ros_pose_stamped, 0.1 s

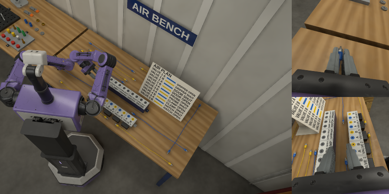R 394 -199 212, -34 -74 -58, -91 41 0, 30. L 578 206 39, 34 74 -57, 91 -42 0, 13. Base. Camera -515 -476 1657, 48 -5 -87, 9 -99 11
right_pose: {position: {x: 0.3938, y: -0.1989, z: 0.2118}, orientation: {x: 0.480, y: -0.746, z: 0.249, w: 0.388}}
right_gripper: {position: 0.0303}
left_pose: {position: {x: 0.5778, y: 0.2057, z: 0.0388}, orientation: {x: -0.747, y: -0.479, z: -0.387, w: 0.250}}
left_gripper: {position: 0.0127}
base: {forward: 0.0000, left: 0.0000, turn_left: 0.000}

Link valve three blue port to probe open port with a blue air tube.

right_pose: {position: {x: 0.4061, y: -0.1778, z: 0.1827}, orientation: {x: 0.481, y: -0.746, z: 0.249, w: 0.388}}
left_pose: {position: {x: 0.5975, y: 0.2493, z: 0.0392}, orientation: {x: -0.748, y: -0.479, z: -0.388, w: 0.249}}
left_gripper: {position: 0.0000}
